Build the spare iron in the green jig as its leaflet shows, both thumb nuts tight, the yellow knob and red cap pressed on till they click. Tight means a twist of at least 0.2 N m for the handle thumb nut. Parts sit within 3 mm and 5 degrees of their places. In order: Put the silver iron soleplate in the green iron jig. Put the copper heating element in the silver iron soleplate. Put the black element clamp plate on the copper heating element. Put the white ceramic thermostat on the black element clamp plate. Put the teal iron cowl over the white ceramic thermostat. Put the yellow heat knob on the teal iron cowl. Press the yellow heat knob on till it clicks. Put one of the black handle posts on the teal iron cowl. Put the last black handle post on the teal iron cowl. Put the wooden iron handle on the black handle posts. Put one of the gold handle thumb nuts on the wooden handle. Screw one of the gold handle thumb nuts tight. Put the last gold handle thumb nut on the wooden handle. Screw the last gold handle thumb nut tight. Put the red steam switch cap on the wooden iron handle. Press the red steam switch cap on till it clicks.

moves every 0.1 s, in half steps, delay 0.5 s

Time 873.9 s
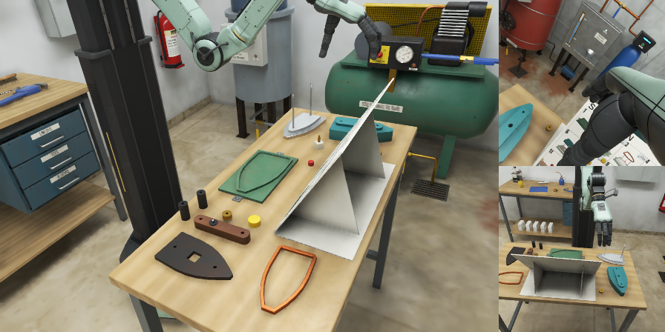C532 R562570504509599504593493465115t519487648i527625649m505626650r484626645e466572532

hold
Rm500498500
Ri497500500m500477498r500488501
Ri495500500m501448482r500451492
Ri493500499m502435455r502430465
Rm502453449r503439438
Rm502479463r504471444
Rm501495485
Rm501498492
Rt500501500i500503499m500500495
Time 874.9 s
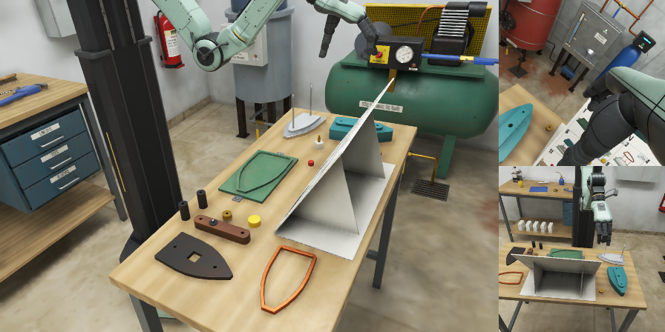C532 R562570504509599504593493465106t519487648i525625649m505600646r484608646e466572532

R491512516502500501500m500500496r500500499
R478528539503500502500
R466548562502500504500
R457560580501500506500
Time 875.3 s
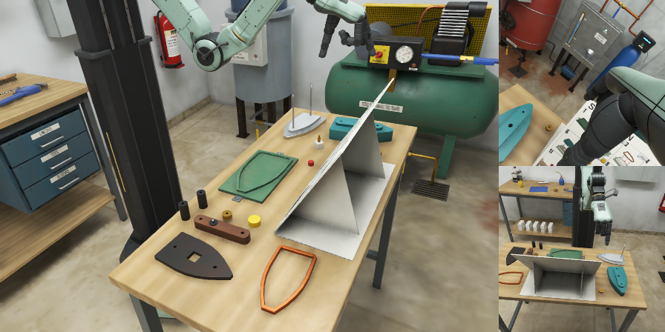C532 R562570504509599504593493465080t520487647i520621650m508553595r487548581e466572532

R452570589498504509500
R454572590493508510500
R457570593490512510500
R459566597488518509500
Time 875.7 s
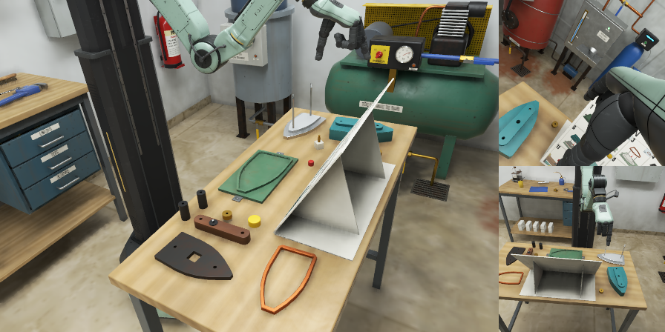C532 R559574509508600506593494465079t520488648i520621650m508553590r487548580e464574534

R459562600490526507500
R458558601492530507500
R467564580496524505500
R481578548498514503500
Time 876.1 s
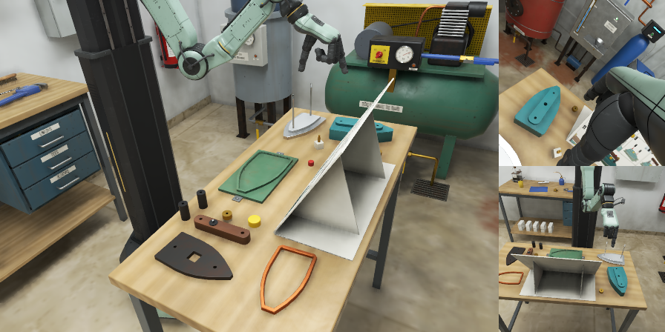C532 R548590529502600502592498461079t520488648i520621650m508553590r487548580e450582546

R491578521500508503500
R497564508
R499540502
R500516500
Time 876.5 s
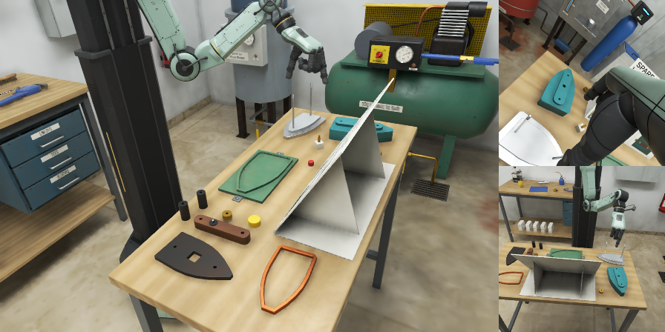C532 R539603550497600495583499444080t520488648i520621650m508552590r487548580e439586556

hold
hold
hold
hold
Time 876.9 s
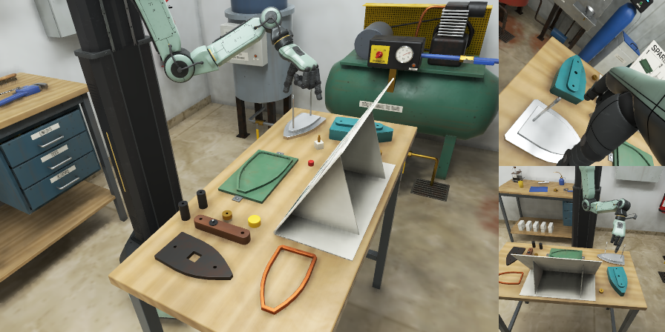C532 R537618555495600494579500439080t520488647i520621650m508552590r487548580e433588558

hold
hold
hold
hold
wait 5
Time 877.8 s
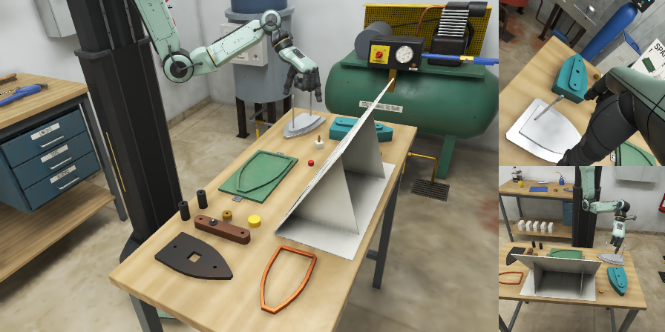C532 R537620555496600495579500439080t520488648i520621650m508552590r487548580e432588558

hold
R501528498
R502560497
R502578497
R501584498
R500582500
R498574499
R498556499
R500538500
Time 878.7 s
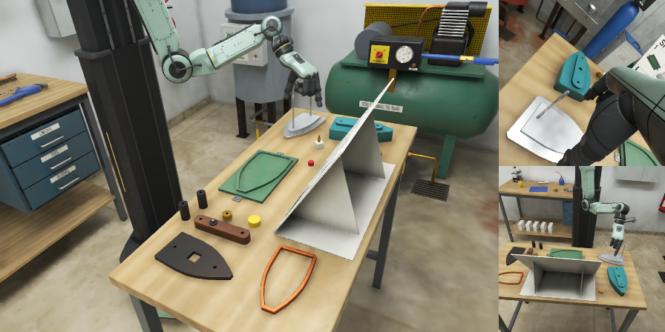C532 R538624555495600495579500439080t520488648i520621650m508552590r487548580e431588557

R500520500
Ri500503499
Ri501504499
hold
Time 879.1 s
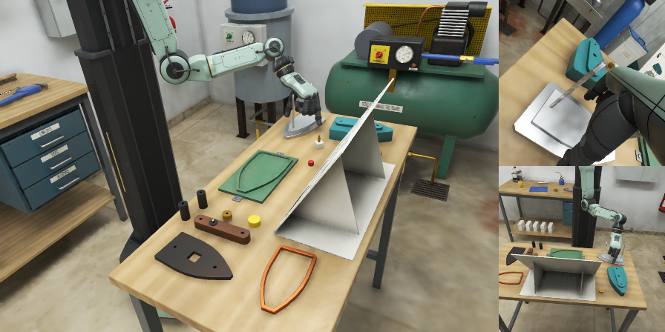C532 R538643554495600495579501439080t520488648i520622650m508552590r487548580e429588557

hold
R497508500t501507502i501499501
Rt501510502i500494502
R497508500t501513502i500490502
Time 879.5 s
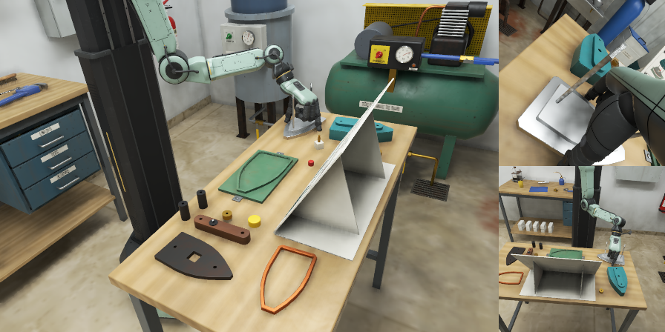C532 R538647554496600494579499439081t519487647i519622649m508552590r487548580e429588557

Rt501516501i500486502
Rt501515501i501489501
Rt501502501i501488501
Rt501509501i501489502
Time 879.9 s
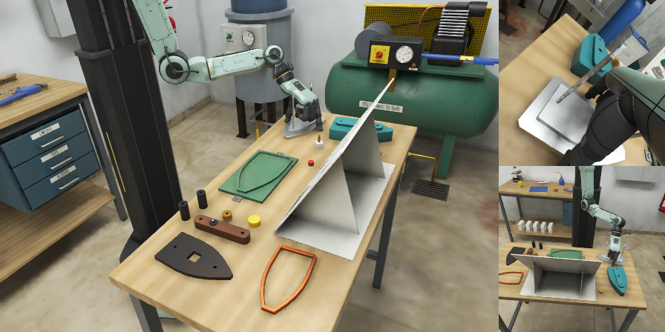C532 R538648554496600495579500439082t519488647i519625648m508552590r487548580e429588557

Rt501526502i502472503m500500497r500500497
Rt502545499i503459501m500499496r500500496
Rt503550498i504453499
Rt503550497i504453498m500500496r500500496
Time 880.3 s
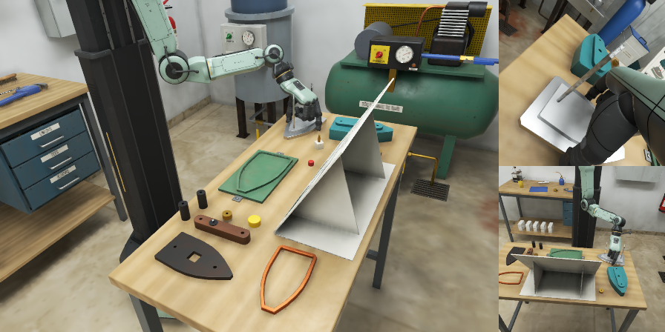C532 R538647555496600495579500439072t519495648i519619649m508552590r487548580e429588557

Rm500500496
Rm500500496r500500497
Rm500500496r500501497
hold
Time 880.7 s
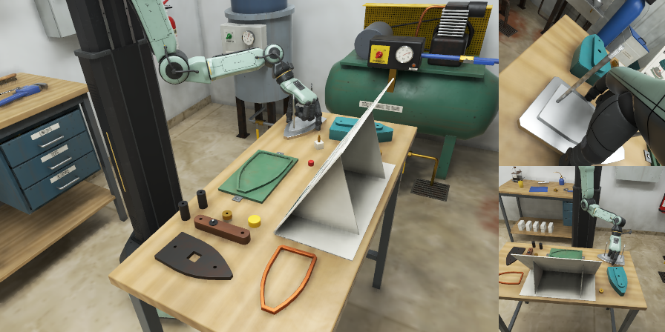C532 R538647555496600495579500439070t518495648i519616649m508552587r487548577e429588557

Rm500500496r500501497
hold
Rm500501497r500501497
hold
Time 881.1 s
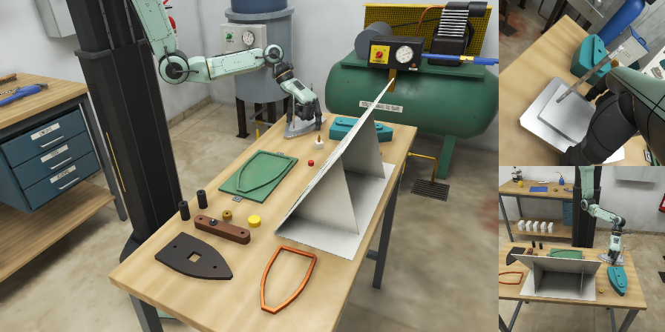C532 R538647555496600495579500439069t518496648i518616649m508552582r487548573e429588557

R497508500
R495480506500496503500m500501499r499502499
R489452522502490504500
R475440559502470507500
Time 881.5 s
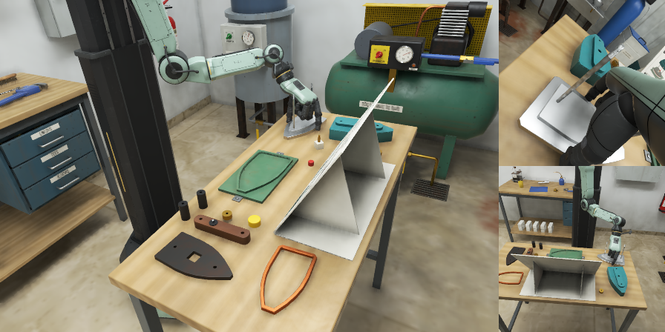C532 R538647555496600495579500439069t518496648i518616649m508552578r487550570e429588557

R457446593504448511500
R452456596504436508500
R455464586503434502500
R445466586502440497500
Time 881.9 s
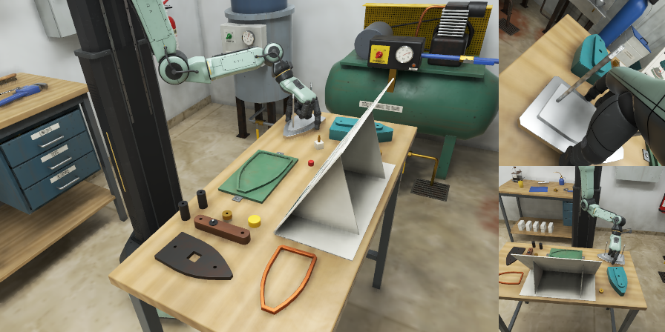C532 R537645556495600495581501441069t519497648i519617649m508554576r486551567e428589557

R431466588502452491500
R419468587502470491500
R418472581502484494500
R439486564502492497500
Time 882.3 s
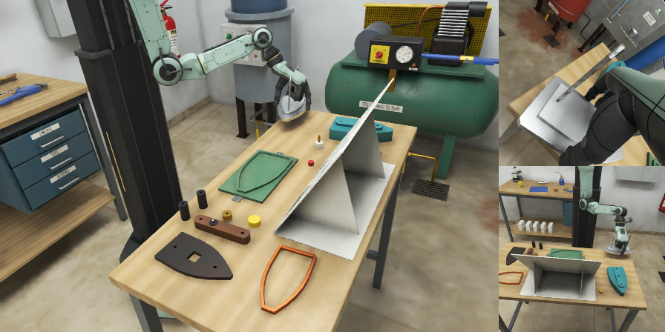C532 R530636572491599494595507470069t519497649i519616649m508554576r486552567e422589557

R463502539503496500500
R483504519
hold
hold
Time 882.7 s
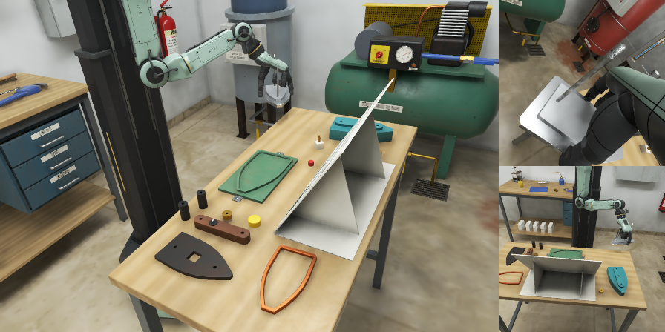C532 R513629593499600492600501507069t519496649i519616649m508554576r486552567e410590553

hold
hold
B500500496
B500500489
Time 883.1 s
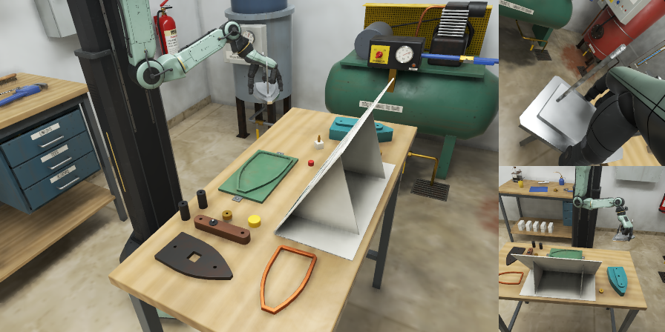C532 R506630601501600493599500510069t520496649i519616649m508554576r486552567e406590549

B500500481
B500500474
R500496497 B500500467
B500500460
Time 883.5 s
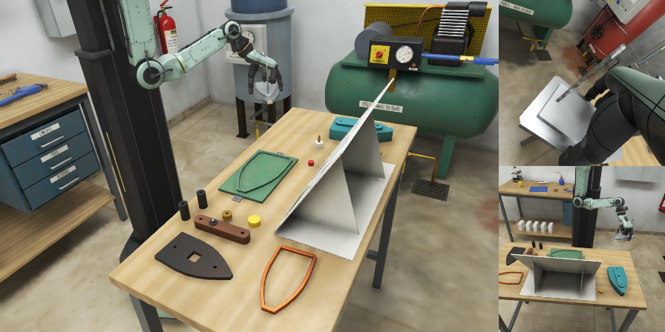C532 R506630601500600493600500510069t520496649i519616649m508554576r486552567e406590550

B500500454
B500500449
B500500444
B500500440
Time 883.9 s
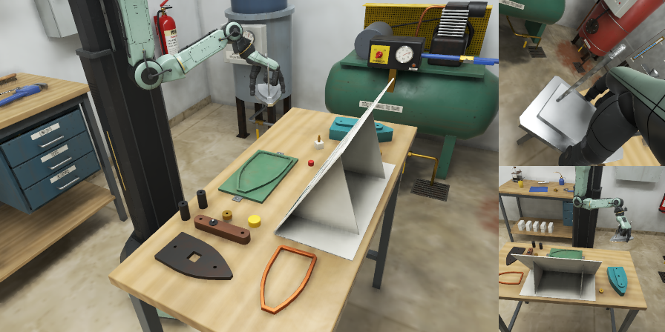C532 R508630595500600493600500505069t520496649i519616649m508554576r486552567e406590549

R498494499 B500500437
B500500436
B500500434
B500500433
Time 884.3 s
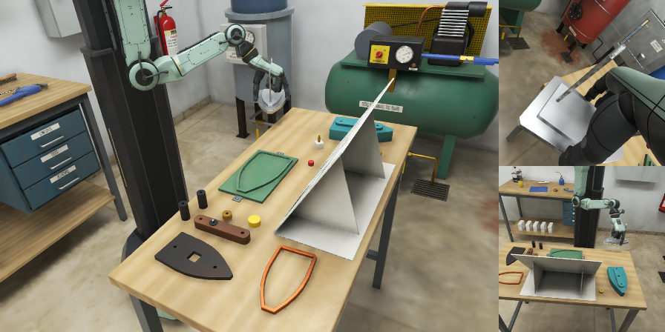C532 R511630579499600493600500491069t520496649i519616649m508554576r486552567e403590548

B500500434
B500500436
B500500438
B500500441
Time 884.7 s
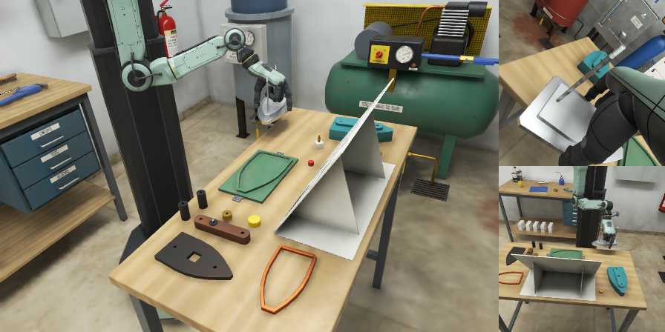C532 R511630554498600494595500470069t520496649i519616649m508554576r486552567e399590547

B500500445
B500500451
B500500456
B500500462
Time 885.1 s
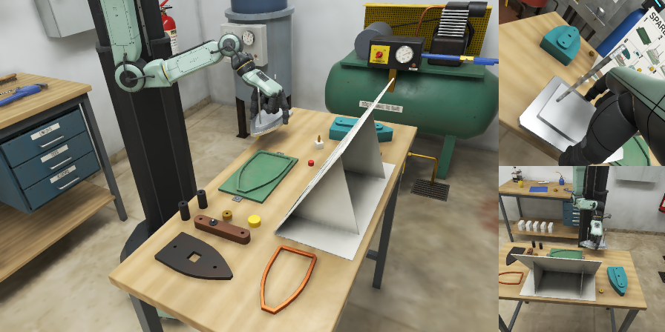C532 R506630531496600494587500451069t520496649i519616649m508554576r486552567e396590547

Rt501548497i504452498 B500500469
R502494501 B500500476
B500500483
R500494503 B500500490
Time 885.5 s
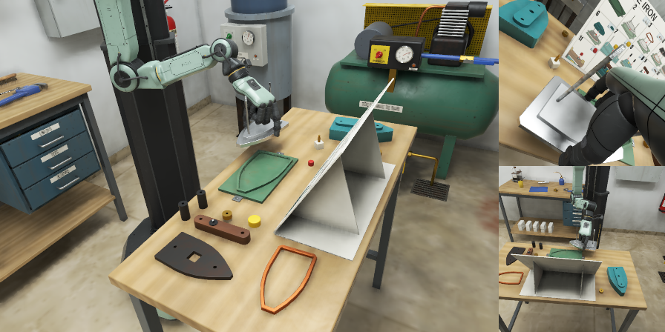C532 R499630514495600495578500438069t520496649i519616649m508554576r486552567e392590547

B503500497
B512500500
B524500501
R500498493500500500500 B536500501
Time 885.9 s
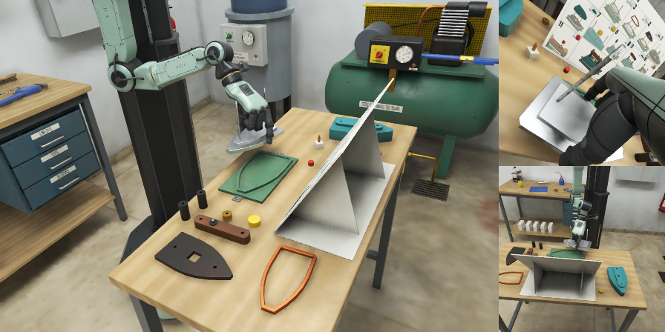C532 R494630505495600495572500431069t519496649i520616650m508554576r486552567e391590548

R500498493 B546500501
B551500501
B551500500
B547500500
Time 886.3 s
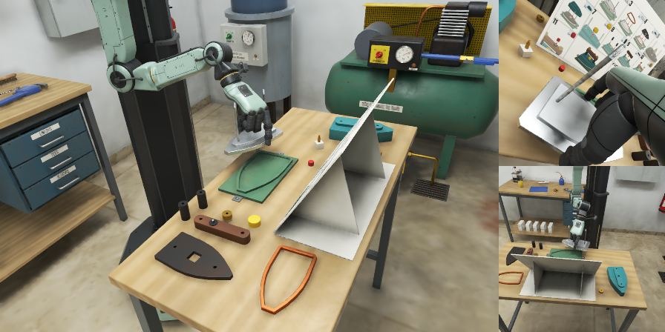C532 R494629502495600495571500430069t519496648i520616650m508554576r486552567e390590546

B540500500
B529500500
Rt503548497 B516500500
hold
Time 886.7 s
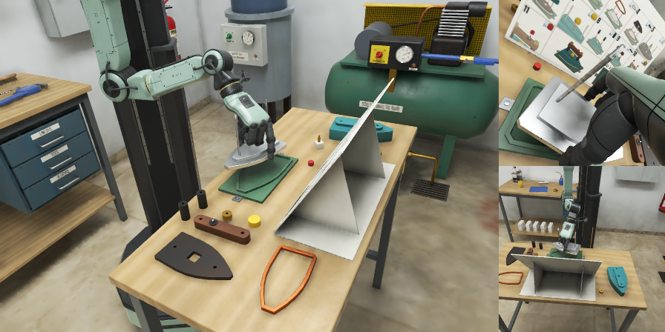C532 R495630480495600495572500430069t519497648i520616650m508554576r486552567e391590527

hold
hold
hold
hold
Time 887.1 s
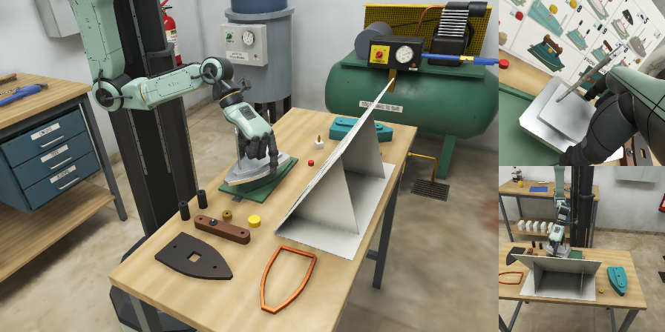C532 R496630464495600495572501430069t519497648i520617650m508554576r486552567e393590509

hold
hold
hold
R506494532500488500500
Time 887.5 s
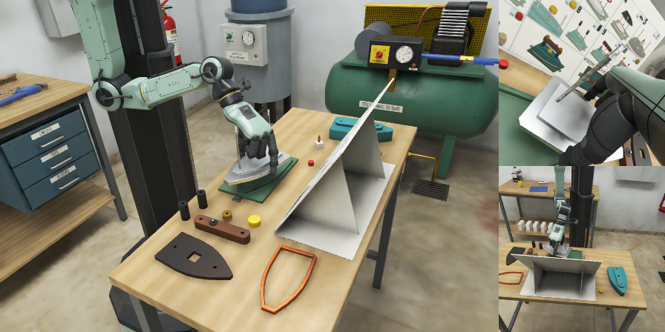C532 R496630465495600495572500430069t519496649i520616650m508554576r486552567e393590508

R511496561500474500500
R513508578500468500500
R515520577500468500500
R508532549500480500500
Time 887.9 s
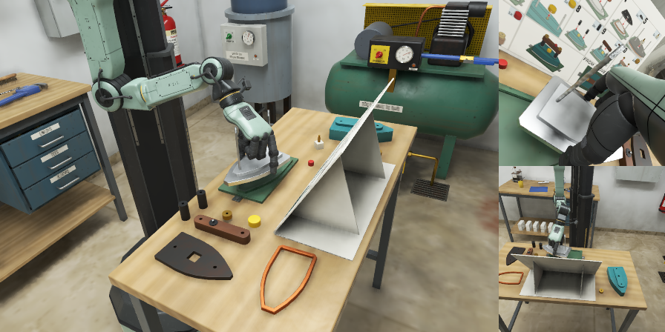C532 R496630465495600495572500430069t519496649i520616650m508554576r486552567e393590508

R502538517501492498500
R499524502
Rt503548497i502452498
R500494500
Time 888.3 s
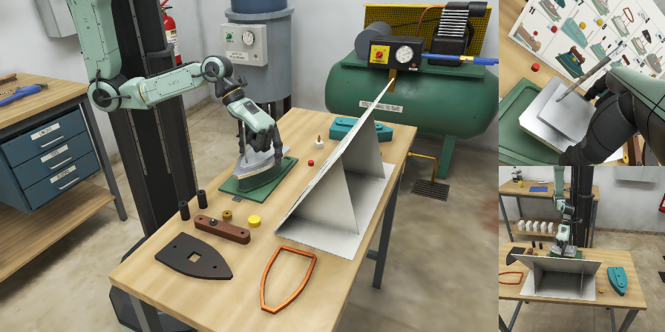C532 R498632478496600494583500445069t519496649i520616650m508554576r486552567e390589508

hold
R500496500
R497506500
R497516500499498502500
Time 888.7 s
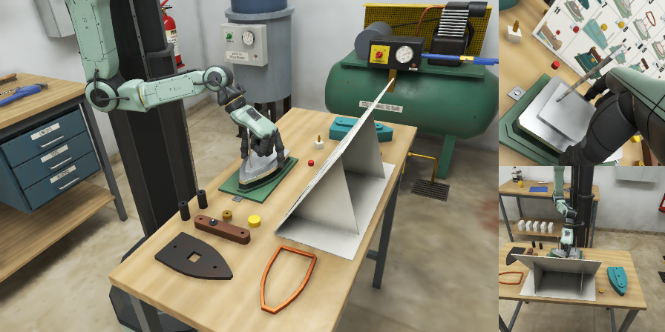C532 R499638482496600493587500450069t520496649i520616650m508554576r486552567e388589508

R497518500
R499512502
R499506502
hold
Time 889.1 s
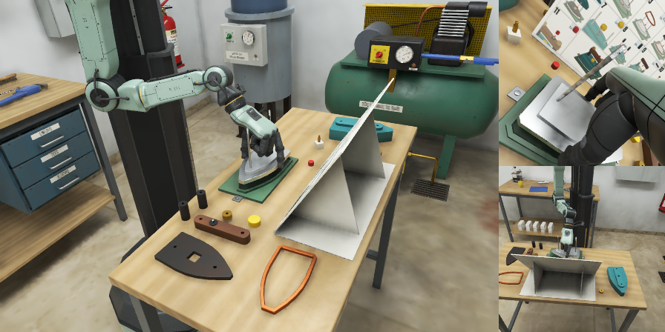C532 R499639482496600494587500450070t521496649i519616649m508554576r486552567e388589508

hold
R500500500t500524501i501476502
Rt500499500i500499500
R499498502i500501500
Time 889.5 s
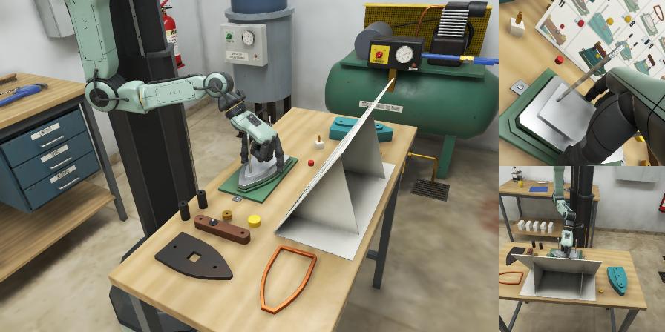C532 R499643482496600493587500451070t521496649i518616649m508554576r486552567e387589508

hold
Rt501500500i500501500
Rt500499500
Rt500495500i500504500m500500501r500500501
Rt500492499i501507499m500499506r500498505
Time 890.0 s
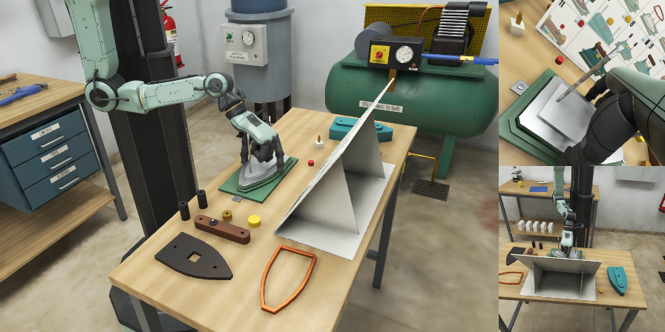C532 R499643482496600493587500451071t520495648i518617649m508554576r486552567e388589508

R500500500t500491498i502506499m500498509r500499506
Rt499496499i501502500m500498509r500499506
Rt499499500m500500507r500499506
Rm500501505r501498505
Rr501498505
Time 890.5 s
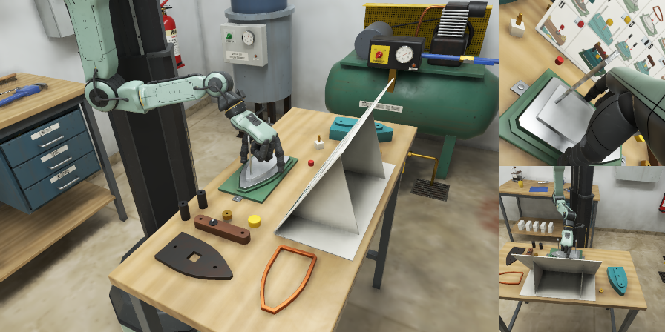C532 R499643482496600493587500451073t520494648i518619649m508554576r486552567e387589508

hold
hold
hold
hold
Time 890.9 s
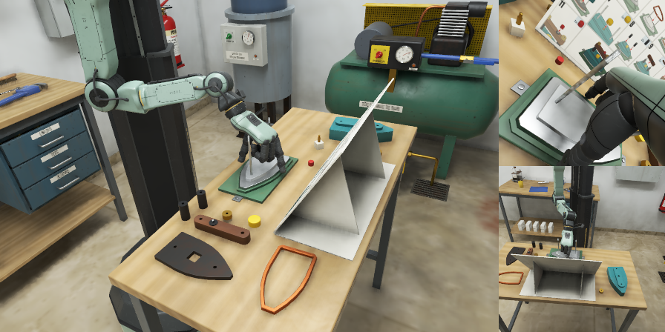C532 R499643482496600493587500451084t520485647i519625648m508552585r486551574e387589508

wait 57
R500468500
R500430500t500506501i500492502
R500402500t500507502i500493502
R500386500t500515503i500484503m500500499r500500499
R501380496t500502500i500498500m500500501r499500500
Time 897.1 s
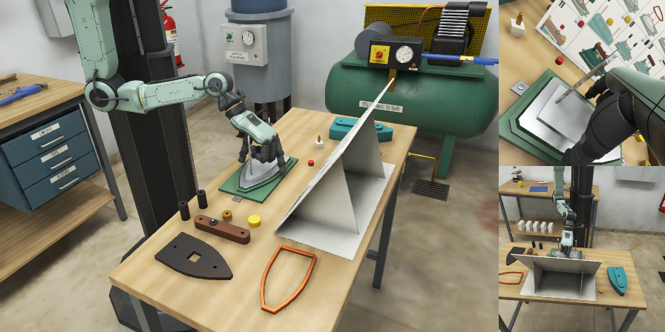C532 R499643482496600493587500451083t519487647i519625648m508553589r487548580e387589508

R498394486503500500500t500503501i500496501m500499500
R494444455504500498500t500514501i501486501m500500498r500500498
R489498426505498496500t500500499i500502499m500500501r501500500
R486524409506498495500t500506500i500495500m500500499r500500499
